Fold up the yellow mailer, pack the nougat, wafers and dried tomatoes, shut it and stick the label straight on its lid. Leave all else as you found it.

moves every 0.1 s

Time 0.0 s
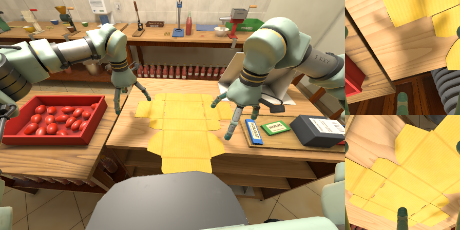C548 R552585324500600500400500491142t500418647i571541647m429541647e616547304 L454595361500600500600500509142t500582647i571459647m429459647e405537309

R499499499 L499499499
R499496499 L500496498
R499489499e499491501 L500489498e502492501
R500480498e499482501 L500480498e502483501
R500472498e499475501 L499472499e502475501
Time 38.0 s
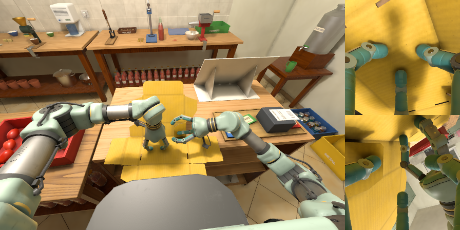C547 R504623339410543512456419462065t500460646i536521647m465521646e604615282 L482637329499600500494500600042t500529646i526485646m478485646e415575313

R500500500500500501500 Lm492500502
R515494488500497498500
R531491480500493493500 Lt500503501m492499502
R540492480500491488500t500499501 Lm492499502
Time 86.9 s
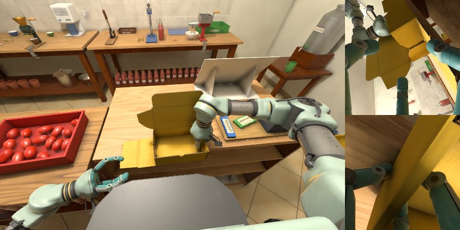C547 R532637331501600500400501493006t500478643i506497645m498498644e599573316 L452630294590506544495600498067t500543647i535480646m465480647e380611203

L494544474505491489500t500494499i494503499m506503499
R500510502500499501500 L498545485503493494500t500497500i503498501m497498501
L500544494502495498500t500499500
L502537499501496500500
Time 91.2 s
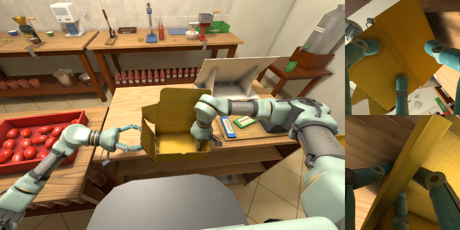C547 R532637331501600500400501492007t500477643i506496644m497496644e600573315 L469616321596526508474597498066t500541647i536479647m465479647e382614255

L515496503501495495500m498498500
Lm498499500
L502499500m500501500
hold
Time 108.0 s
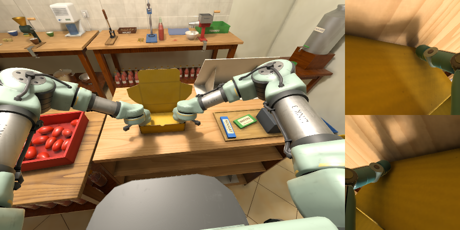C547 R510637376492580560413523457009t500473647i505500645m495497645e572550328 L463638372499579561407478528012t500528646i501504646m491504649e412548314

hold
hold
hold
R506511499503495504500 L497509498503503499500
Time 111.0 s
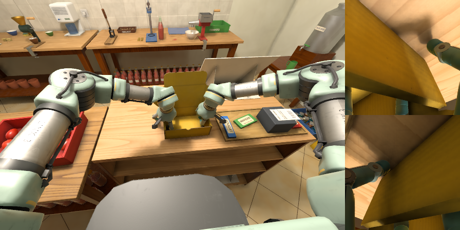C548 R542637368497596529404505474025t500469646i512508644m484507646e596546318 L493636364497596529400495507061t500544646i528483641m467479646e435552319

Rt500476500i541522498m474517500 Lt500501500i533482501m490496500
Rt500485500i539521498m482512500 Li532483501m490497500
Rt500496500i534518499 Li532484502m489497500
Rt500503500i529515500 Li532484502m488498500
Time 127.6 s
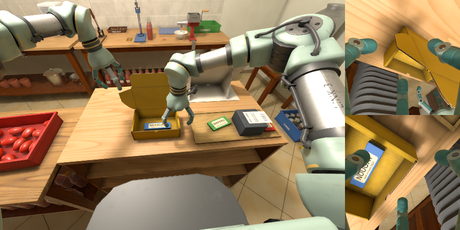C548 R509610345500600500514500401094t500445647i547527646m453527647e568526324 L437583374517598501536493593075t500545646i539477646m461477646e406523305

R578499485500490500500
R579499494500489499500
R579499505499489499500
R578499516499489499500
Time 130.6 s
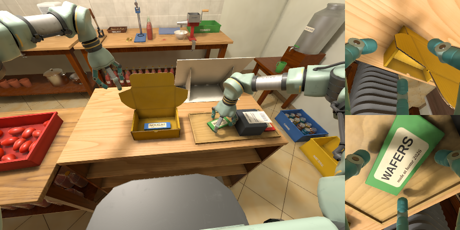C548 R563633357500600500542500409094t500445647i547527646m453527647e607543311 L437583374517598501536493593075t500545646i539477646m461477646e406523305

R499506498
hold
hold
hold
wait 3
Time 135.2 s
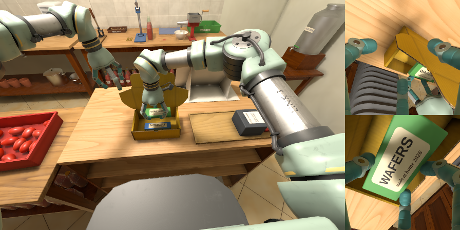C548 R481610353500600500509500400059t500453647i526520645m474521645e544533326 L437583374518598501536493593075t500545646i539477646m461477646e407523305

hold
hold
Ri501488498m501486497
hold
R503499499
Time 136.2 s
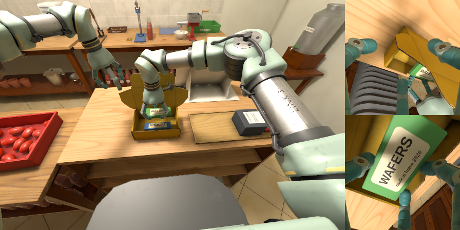C548 R481610353500600500509500400060t500452647i526519645m473520645e544533326 L437583374518598501536493593075t500545646i539477646m461477646e407523305

R501516498i502488498
R501532498
R501542498
R501543499
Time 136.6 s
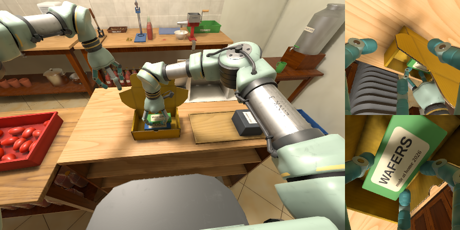C548 R481623353500600500509500400060t500452647i526519644m473520645e543540327 L437583374518598501536493593075t500545646i539477646m461477646e407523305

R502536499
R502525499
R502516498
R501506499
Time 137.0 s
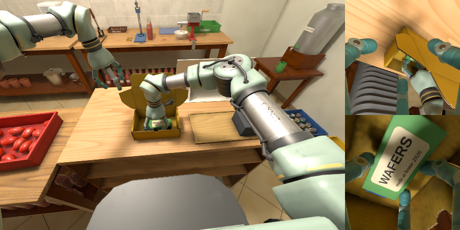C548 R481632353500600500509500400060t500452647i526519644m473520645e543547328 L437583374518598501536493593075t500545646i539477646m461477646e407523305

hold
R501499499
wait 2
Rt500510499i500496500m501496500
Rt500501500i500500501m501500500
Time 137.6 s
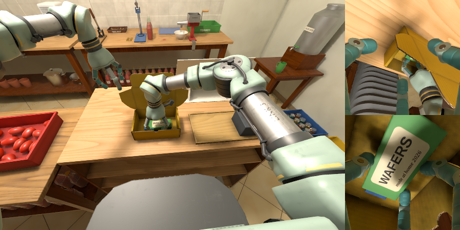C548 R481633353500600500509500400060t500451647i526519644m473520645e543548328 L437583374518598501536493593075t500545646i539477646m461477646e407523305

Rt500499500i501501500m499501500
Rt500497500i503501500m497500500
Rt500497500i504501500m496501500
Rt500493500i513505501m487505501
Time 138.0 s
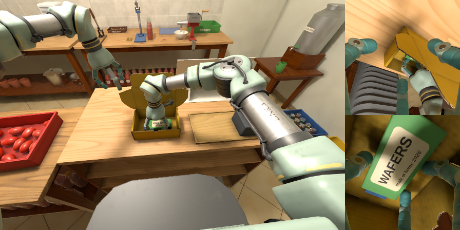C548 R481633353500600500509500400066t500448647i528521645m472522645e543548328 L437583374518598501536493593075t500545646i539477646m461477646e407523305

Rt500489499i519508501m481507501
Rt500493499i517506501
Rt500499500
Rt500504500m496501500
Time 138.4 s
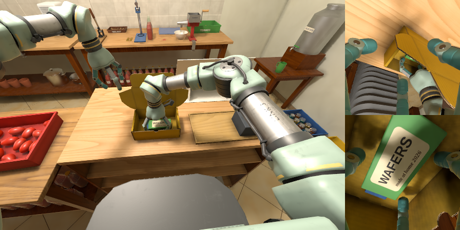C548 R481633353500600500509500400096t500439646i546528646m454528646e543548328 L437583374518598501536493593075t500545646i539477646m461477646e407523305

Rt500504500i502500500m498500500
Rt500503500
hold
hold
R501494499
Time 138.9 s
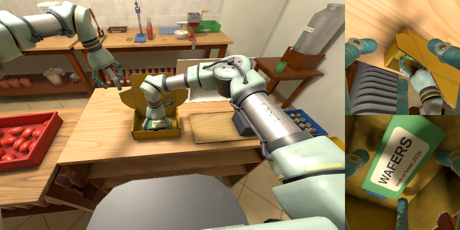C548 R481633353500600500509500400095t500444646i548528646m452528646e543548328 L437583374518598501536493593075t500545646i539477646m461477646e407523305

R501487499
R501475499
R501465498
R505456496
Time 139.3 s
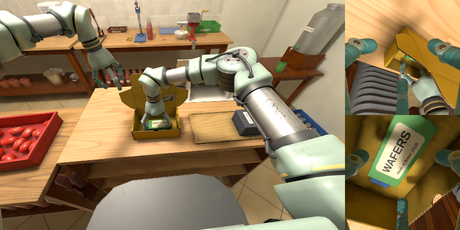C548 R481623353500600500509500400095t500444646i548528646m452528646e543543328 L437583374518598501536493593075t500545646i539477646m461477646e407523305

R511451493
R528457489
R550473487
R569489486500498500500
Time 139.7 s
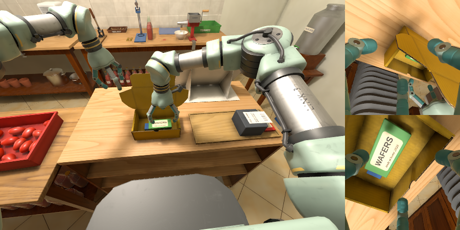C548 R494610350500600500509500400095t500444647i548528646m452528646e555531326 L437583374518598501536493593075t500545646i539477646m461477646e407523305

R579496486500495500500
R581497486499493500500
R581497486499492499500
R581497488499492499500
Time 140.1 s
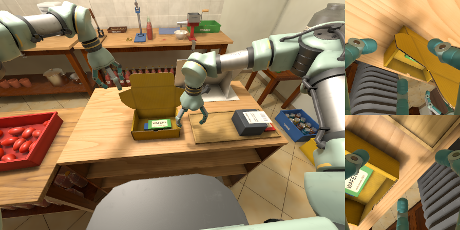C548 R523609345500600500517500402095t500444647i548528646m452528646e582528321 L437583374517598501536493593075t500545646i539477646m461477646e406523305

R581497492500491499500
R582497496500491500500e562498465
R582497499500491500500
R582497503500492500500
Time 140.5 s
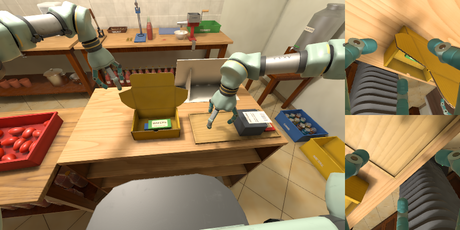C548 R553609344499600500529501404095t500444647i548528646m452528646e607527307 L437583374517598501536493593075t500545646i539477646m461477646e406523305

R581497506500492499500e546512463
R581497509500491499500e539515466
R580497511500491499500e533519469
R579496513500491499500e526516473
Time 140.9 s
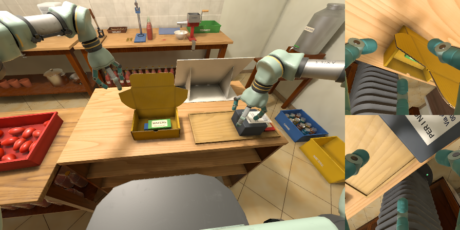C548 R584608348499600500539501408095t500444647i548528646m452528646e623532293 L437583374517598501536493593075t500545646i539477646m461477646e406523305

R579496516500491499500e518515481
R578496520500491499500e510512490
R577497523500491499500
R574497525500491499500
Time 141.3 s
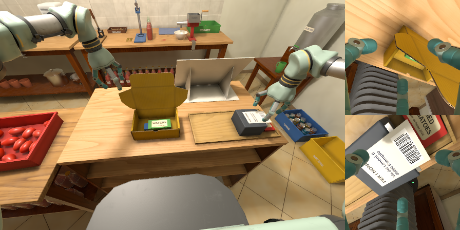C548 R613608355499600500549500413095t500444647i548528646m452528646e629537287 L437583374517598501536493593075t500545646i539477646m461477646e406523305

R569496527500492499500
R562496526501493499500
R552496522501494498500
R538496517501495498500
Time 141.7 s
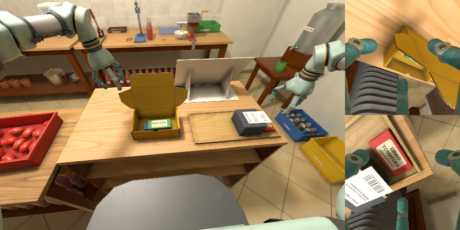C548 R636607364499600500556500417095t500444647i548528646m452528646e624539293 L436583374517598501536493593075t500545646i539477646m461477646e406523305

R520497510
hold
hold
hold
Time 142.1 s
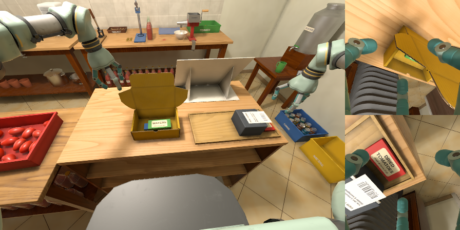C548 R639607366500600500557500418095t500444647i548528646m452528646e621540298 L436583374517598501536493593075t500545646i539477646m461477646e406523305

hold
R499498498
hold
R498498498
R497497497
hold
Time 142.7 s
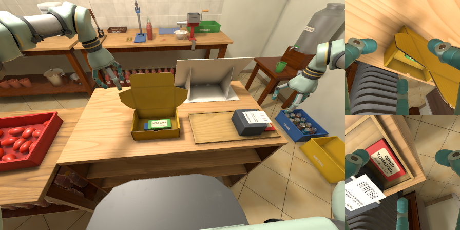C548 R639607366500600500557500418095t500444647i548528646m452528646e621540297 L436583374517598501536493593075t500545646i539477646m461477646e406523305

R498498498
hold
hold
R498498498m499500500
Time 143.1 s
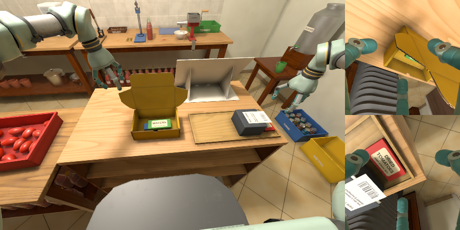C548 R639607366500600500557500418095t500444647i548528646m452528646e621540298 L436583374517598501536493593075t500545646i539477646m461477646e406523305

Rt500491500i508505500m492504500
Rt500484500i515509500m485509500
Rt500479500i521512500m480512500
Rt500486500
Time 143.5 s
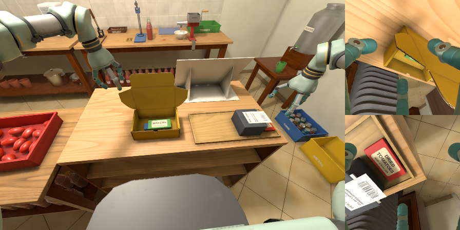C548 R639607366500600500557500418135t500425647i566538647m434538647e621540297 L437583374517598501536493593075t500545646i539477646m461477646e406523305

Rt500492500
Rt500495500
Rt500498500
hold
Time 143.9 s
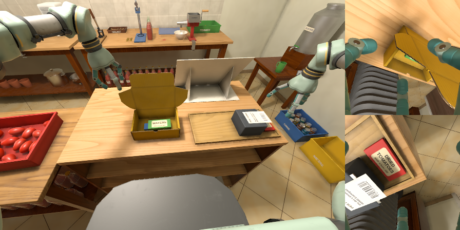C548 R639607366500600500557500418142t500419647i571541646m430541646e621540297 L436583374517598501536493593075t500545646i539477646m461477646e406523305

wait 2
R498500497
R497502496
R497507494
R496510493
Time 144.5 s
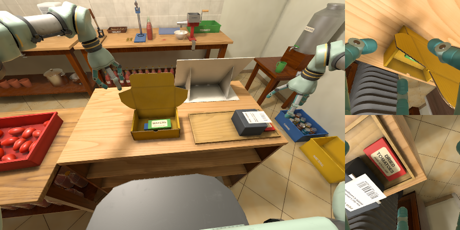C548 R639608366500600500557500418142t500419647i571541646m430541646e622541296 L437583374517598501536493593075t500545646i539477646m461477646e406523305

R495513492500501500500
R495514493
R495517494
R495520495
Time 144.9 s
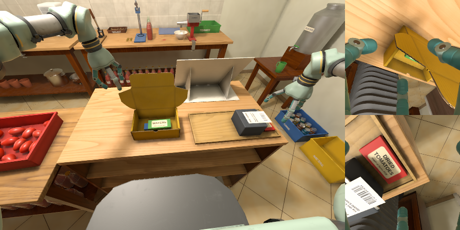C548 R637614364500600500557500418142t500419647i571541646m430541646e624543295 L436583374517598501536493593075t500545646i539477646m461477646e406523305

R496522496
R497524497
R497525498
R497525498
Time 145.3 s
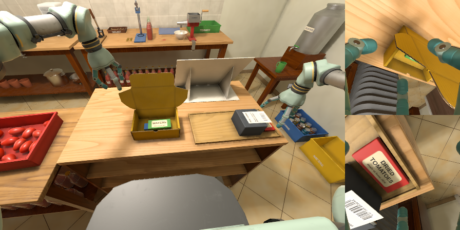C548 R636624363500600500557500418142t500419647i571541646m430541646e624547295 L436583374517598501536493593075t500545646i539477646m461477646e406523305

R497522498
R497517498
R497513498
R498512499
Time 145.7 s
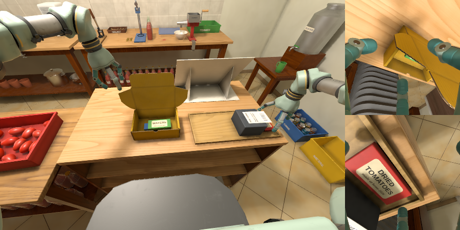C548 R636631363500600500557500418142t500419647i571541646m430541646e624551296 L436583374517598501536493593075t500545646i539477646m461477646e406523305

R498510499
R498508499
hold
R499501498
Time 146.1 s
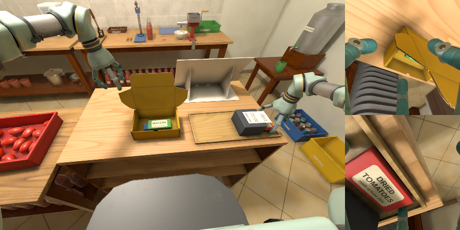C548 R635635363500600500557500418142t500419647i571541646m430541646e623554296 L436583374517598501536493593075t500545646i539477646m461477646e406523305

hold
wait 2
Rt500497498m501499500
Rt500501500m505497502
hold
